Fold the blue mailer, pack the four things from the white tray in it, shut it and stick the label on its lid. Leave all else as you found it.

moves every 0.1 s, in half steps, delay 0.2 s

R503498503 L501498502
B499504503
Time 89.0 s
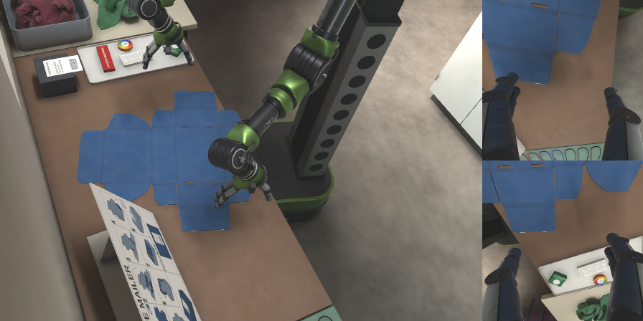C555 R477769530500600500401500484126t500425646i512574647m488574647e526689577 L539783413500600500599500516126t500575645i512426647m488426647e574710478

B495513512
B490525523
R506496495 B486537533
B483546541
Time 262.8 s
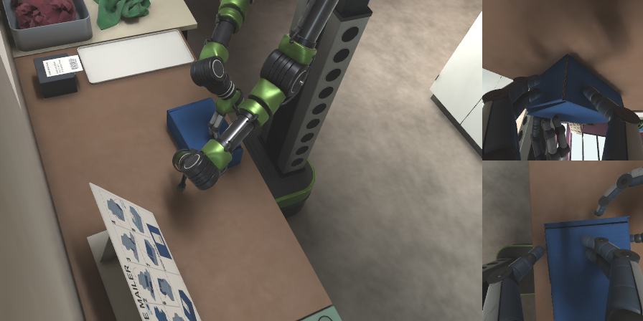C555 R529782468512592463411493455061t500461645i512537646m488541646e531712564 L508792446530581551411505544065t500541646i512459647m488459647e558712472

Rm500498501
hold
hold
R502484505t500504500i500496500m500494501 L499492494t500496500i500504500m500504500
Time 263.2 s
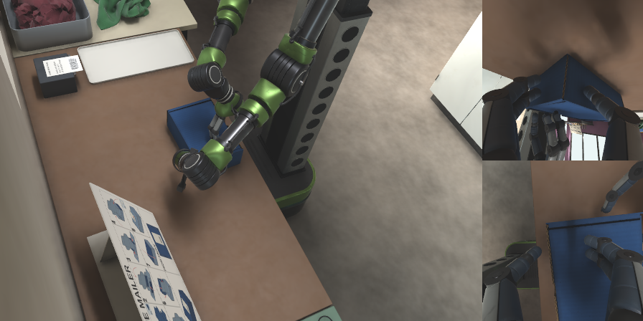C555 R530783468515594469411499455066t500458645i512540646m488543646e529709559 L508792446530581551411505544065t500542645i512459647m488459647e558712472

R501464506t500505500i500495500 L499484483t500488500i500512500m500512500
R490456511497502499500t500505500 L499476474t500488500i500512500m500512500
R471460522492504502500t500505500i500495500m500495500 L500470471t500488500i500512500m500512500
R425480552481512506500t500501500i500499500m500499500 L504464474t500488500i500512500m500513500
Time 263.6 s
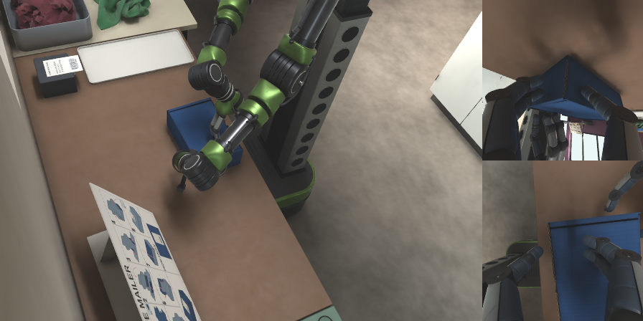C555 R530781469515594469411499455059t500462645i512537646m488538647e529709560 L508791444530581551410505544052t500535646i512466647m488466647e558712471

R378490580471518513500t500506499i500495500m500495499 L505458478t500488500i500512500m500513500
R351498597464520518500t500501500i500498500m500497500 L508444479t500494500i500505500m500505500
R345496599464518523500t500506499i500496499m500495499 L510432482t500493497i500506498m500506498
R350496595467516528500t500499500i500500501m500499500 L510422484t500497500i500504500m500504500
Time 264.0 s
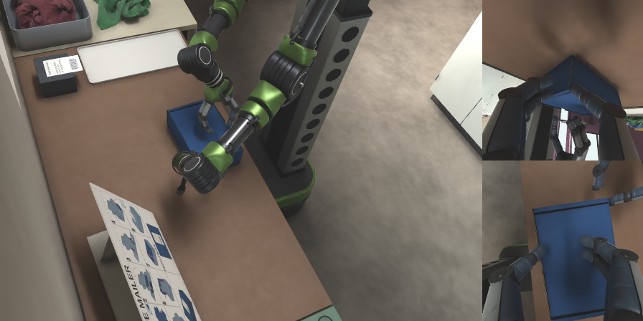C555 R517777477509591458408491462051t500466645i512533646m488534646e529715570 L508785440530581551411505544024t500520646i512479647m488480647e557711469

R354494589471516533500 L512418483t500494499i500505499m500505499
R356490588475516538500t500497501i500501501 L511428486t500487495i500510497m500511496
R358488589477514541500 L509442491501502502500t500500501i500502500m500501500
R358486594479512545500 L509476509495510513500t500498500i500503500m500503500
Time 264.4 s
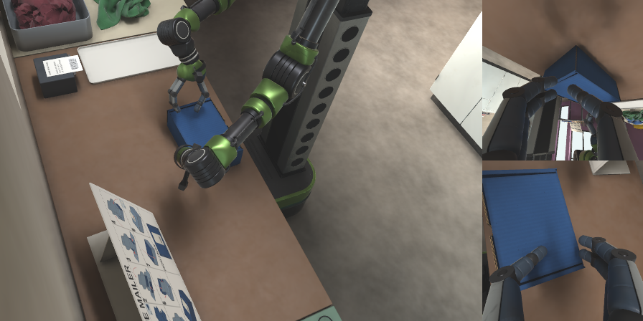C555 R492776491492581442408472474049t500467645i512533647m488532646e530720588 L509773437530581551410505544013t500515644i512484646m488485646e559712469

R360486597482512548500 L511508528487520530500t500506503i500497502m500496502
R361488601487510552500 L512530545481530544500
R365492604489510553500 L514536555478534552500
R367498609493508556500 L511530559477536555500
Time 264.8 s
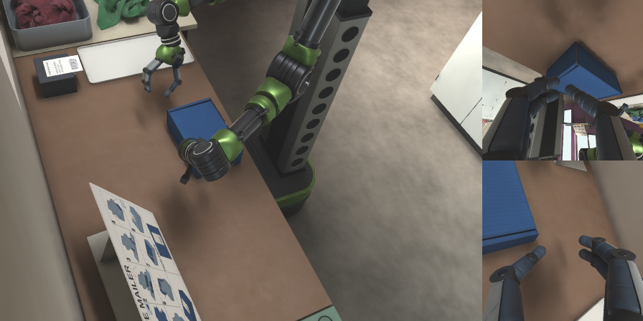C555 R465774508466568434418445485050t500465646i512533647m488533646e534723600 L511771439523587544415496552010t500514645i512486646m488487646e564715475

R369502613495508557500 L512522560477536555500
R372508614500506557500 L509512564474536554500t500501500
R376514609503506556500 L508502567472536555500
R384520606506506552500 L508492567473534552500
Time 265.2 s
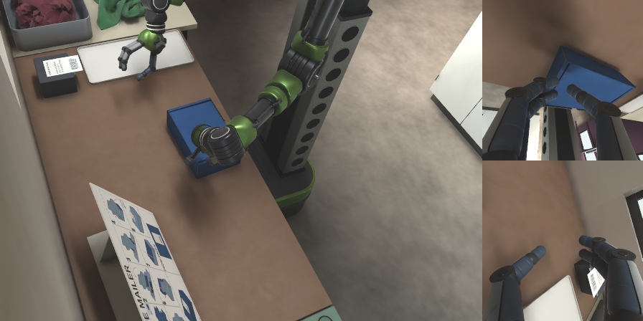C555 R446773523448554433435425490050t500465646i512533647m488533646e537723603 L512775446505595530428482567012t500515645i512486646m488486646e572720485

R390526601508506551500 L508484565475532551500
R403528591510506546500 L506480557478526543500
R419526577509506538500 L506480546483522534500
R446518551505504526500 L505484531488514523500
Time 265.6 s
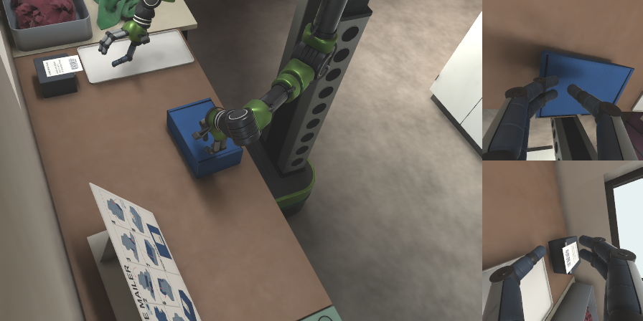C555 R427776540433538436459410490050t500465646i512533647m488533646e536723604 L513774457481597517449476582013t500516645i512486646m488486646e582723500

R470508527
hold
hold
hold
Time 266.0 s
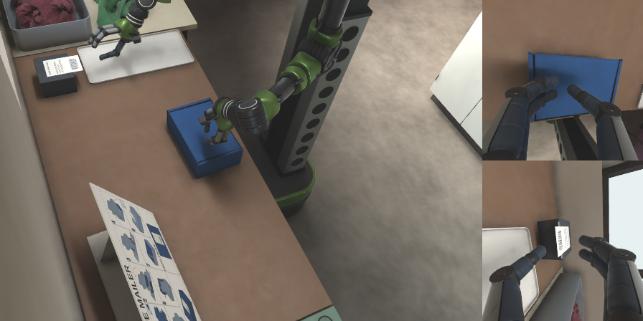C555 R418779548427530438472405488050t500465646i512533647m488533646e533723604 L513772461470595512459476588013t500516645i512486646m488486646e588723508

hold
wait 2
R502500499 L500500500
hold
hold
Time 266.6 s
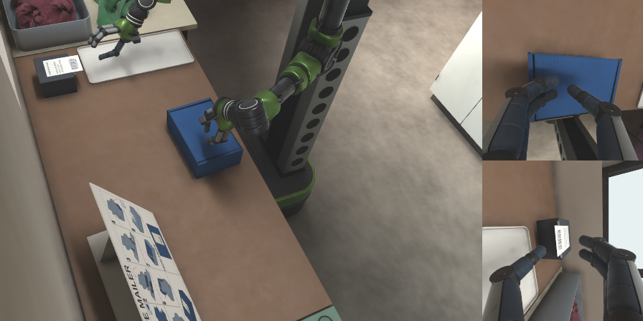C555 R418779548427530438472405487050t500465646i512533647m488533646e533723604 L513772461470595512459475588013t500516645i512486646m488486646e588723508

hold
R495512494500502500500t500505500i500495500m500496501
R486528489500504500500i500494500
R476538482500506500500t500505500m500495500
R469540479500506500500t500506500i500494500m500494500
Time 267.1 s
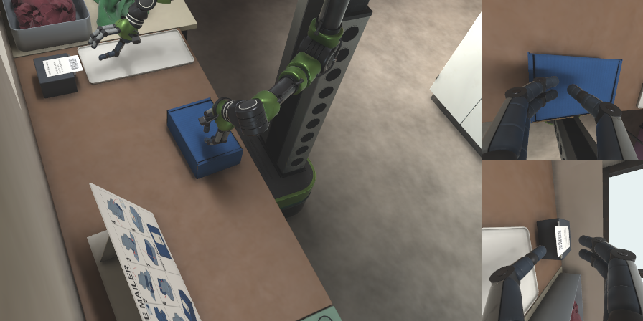C555 R418780547427530439472405487049t500466646i512532647m488532647e533723604 L513772461470595512459475588013t500516645i512486646m488486646e588723508

R459532477t500506500i500494500m500494500
R450522477t500506500i500494500m500494500
R448514478t500506500i500494500m500494500
R454508481t500506500i500494500m500494500
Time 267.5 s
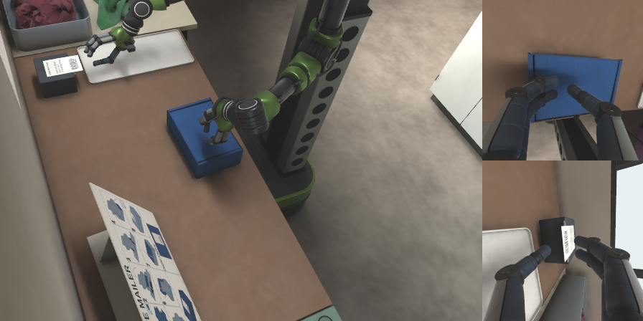C555 R413786544425530441472405488035t500474646i512525647m488525647e526722601 L513772461470595512459475588013t500516645i512486646m488486646e588723508

R470504487t500506500i500494500m500494500
Rt500506500i500494500m500494500
Rt500506500i500494500m500494500
Rt500506500i500494500m500494500
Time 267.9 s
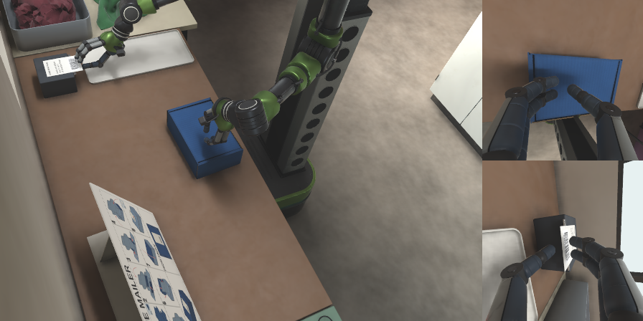C555 R404788541425530441472405488019t500482646i512517647m488518647e516719598 L513772461470595512459475588013t500516645i512486646m488486646e588723508

Rt500506500i500494500m500494500
Rt500506500i500494500m500494500
Rt500506500i500494500m500494500
Rt500503499i500497499m500496499
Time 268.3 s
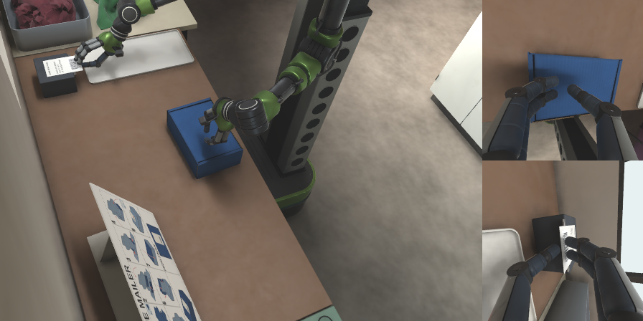C555 R404788541425530441471405488007t500488646i512511647m488512647e515719598 L513772461470595512459475588013t500516645i512486646m488486646e588723508

Rt500509495i500492496m500492496
Rt500518489i500486492m500485492
R503498501t500524486i500481490m500480490
R504496505
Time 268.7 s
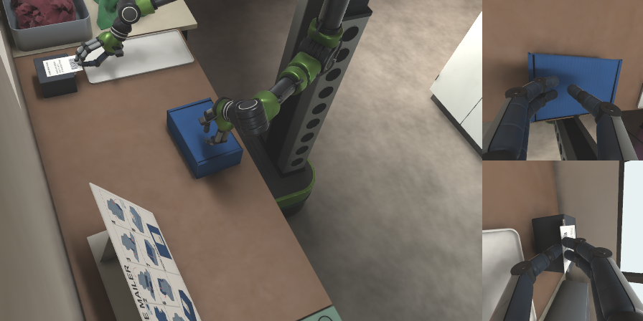C555 R404788540425530441471405488000t500492646i512507647m488508647e515719598 L513772461470595512459475588013t500516645i512486646m488486646e588723508

R510490507t500522487
R518484510
R533478515
R549474521t500520488
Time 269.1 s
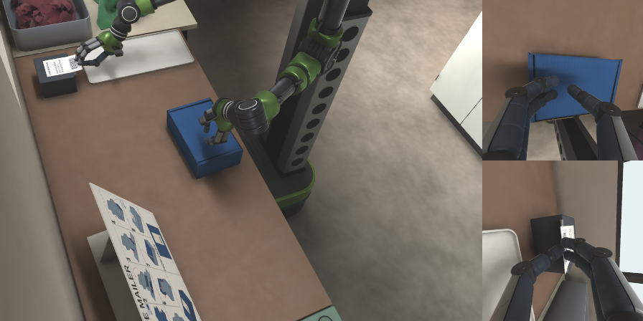C555 R404787540425529441472405489000t500494644i512506646m488507646e516719598 L513772461470595512459475588013t500516645i512486646m488486646e588723508

R563468526t500519489i500481490
R572464528
R581454533
R586442535
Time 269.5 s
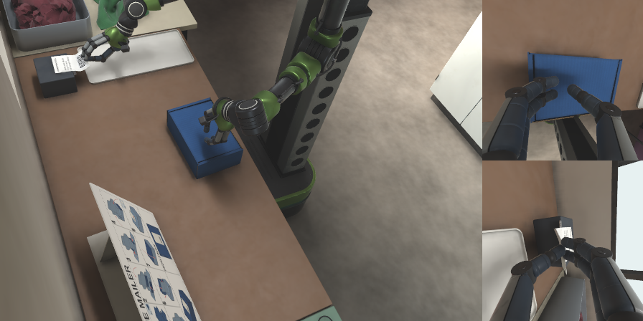C555 R410784543425530441471405488000t500496643i512506646m488506646e524721601 L513772461470595512459475588013t500516645i512486646m488486646e588723508

R592428537
R594418538
R587420537
R574430532t500518490i500480489m500482490
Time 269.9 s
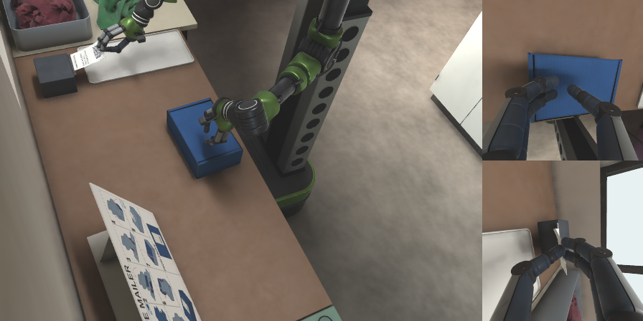C555 R424775549425530441471405488000t500496643i512506646m488506646e541723606 L513772461470595512459475588013t500516645i512486646m488486646e588723508

R549454520
R527476510
hold
hold
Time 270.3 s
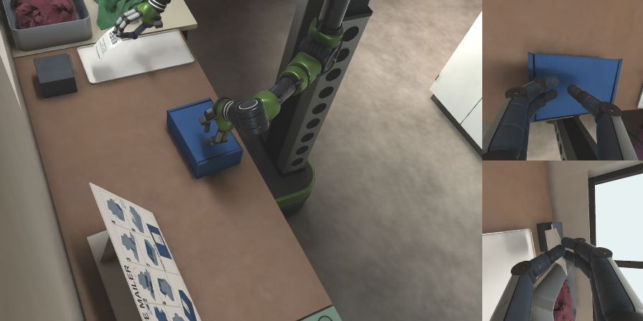C555 R436764554425530441471405488000t500496643i512506646m488506646e555722611 L513772461470595512459475588013t500516645i512486646m488486646e588723508

hold
hold
R521490473501494497500
R540482444504488494500
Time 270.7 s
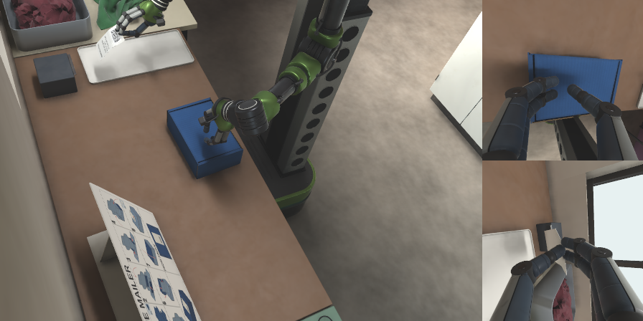C555 R437763554425530441471405488000t500496643i512506646m488506646e556722611 L512772461470595512459475588013t500516645i512486646m488486646e588723508

R561474413506482489500t500517491i500479489
R573470396507480486500
R583466383509478485500
R593464376510476484500
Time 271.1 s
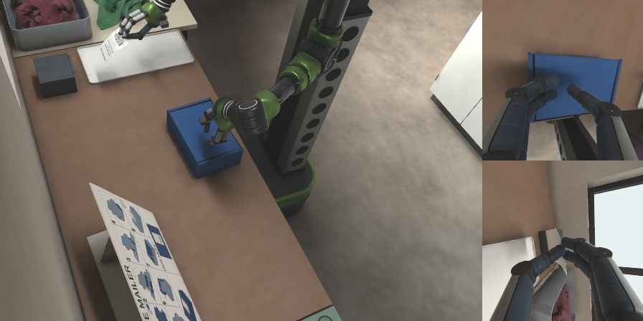C555 R442761547429533438469406485000t500495643i512506646m488506646e556722613 L513772461470595512459475588013t500516645i512486646m488486646e588723508

R605462377512478483500
R615462381513482485500
R627472389510490489500
R636486394506498495500
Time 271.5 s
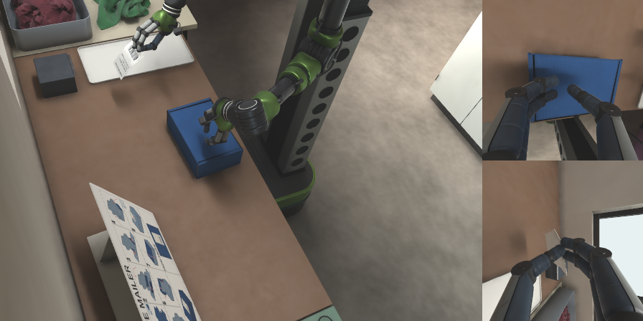C555 R457756527440542432463410476000t500495643i512505646m488506646e552723614 L513772461470595512459475588013t500516645i512486646m488486646e588723508

R641498396502504499500
R643506395496508502500
R648512391495510502500
R652516389493512503500
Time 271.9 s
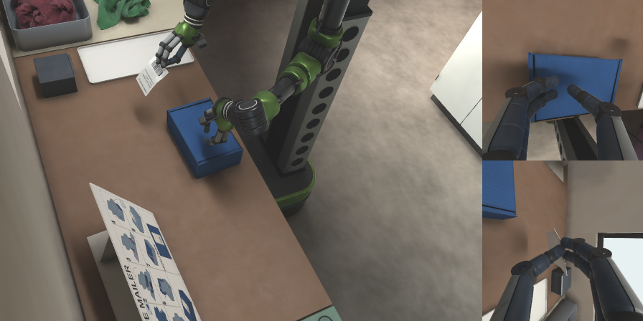C555 R478753510443548433460413471000t500495643i512505646m488506646e547723614 L513772461470595512459475588013t500516645i512486646m488486646e588723508

R643518395492512502500
R626516410494510501500
R585512441496506500500
R546504470
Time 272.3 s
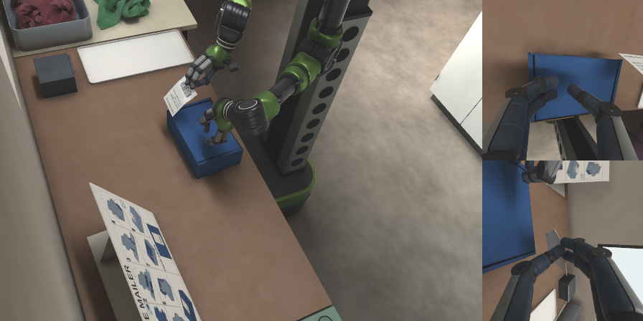C555 R501755492438545436460411476000t500495643i512505646m488506646e543723608 L513772461470595512459475588013t500516645i512486646m488486646e588723508

hold
R504498500
hold
hold
